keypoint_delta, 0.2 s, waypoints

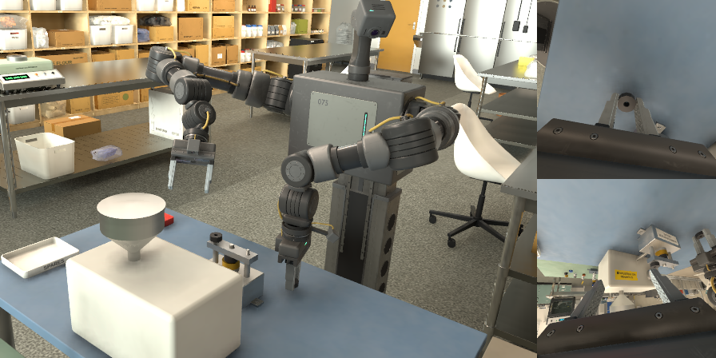R -177 473 1209, -2 68 -73, 100 8 5, 80. L 92 646 1058, 0 100 0, -35 0 -94, 28. Base. Camera 1516, 2 34 94, 100 -5 0

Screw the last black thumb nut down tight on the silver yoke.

R500500500 L500472500509500506490500494 B500500500
